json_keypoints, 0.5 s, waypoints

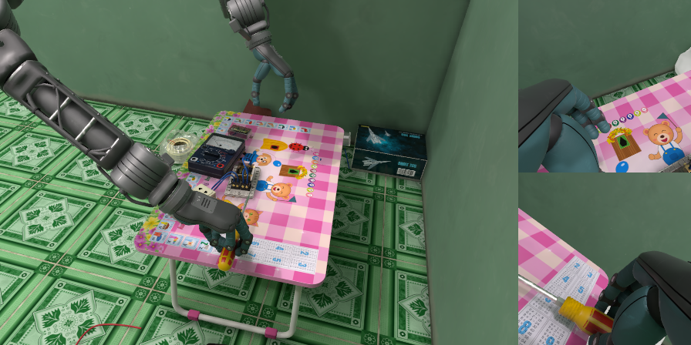R 533 -448 347, 20 7 -98, 93 30 21, 20, tips 15 30 124, 23 65 125, 5 65 125, -11 43 56. L 434 -93 459, -3 -35 -94, -97 -22 11, 51, tips 15 -16 124, 21 -81 126, 4 -82 125, -12 -83 122. Base. Camera 812 -887 924, -36 71 -61, 88 47 3
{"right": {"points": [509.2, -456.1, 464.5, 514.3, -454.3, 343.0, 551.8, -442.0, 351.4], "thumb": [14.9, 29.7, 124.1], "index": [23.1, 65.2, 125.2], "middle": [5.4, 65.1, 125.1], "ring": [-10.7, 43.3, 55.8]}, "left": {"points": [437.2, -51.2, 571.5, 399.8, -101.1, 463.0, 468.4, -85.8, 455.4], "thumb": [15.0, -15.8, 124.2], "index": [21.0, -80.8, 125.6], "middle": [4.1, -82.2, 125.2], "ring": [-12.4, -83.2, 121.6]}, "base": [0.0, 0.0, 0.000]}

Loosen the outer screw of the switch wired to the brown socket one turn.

{"right": {"points": [502.6, -459.8, 461.4, 514.5, -456.1, 341.4, 538.6, -448.2, 346.8], "thumb": [18.3, 64.5, 108.3], "index": [21.7, 47.2, 119.0], "middle": [5.1, 48.2, 117.8], "ring": [-10.8, 43.4, 55.8]}, "left": {"points": [435.2, -159.1, 520.3, 388.6, -200.7, 411.2, 460.0, -180.2, 398.9], "thumb": [14.6, -11.5, 124.3], "index": [21.0, -82.6, 125.7], "middle": [4.1, -82.3, 125.4], "ring": [-12.5, -83.0, 121.6]}}
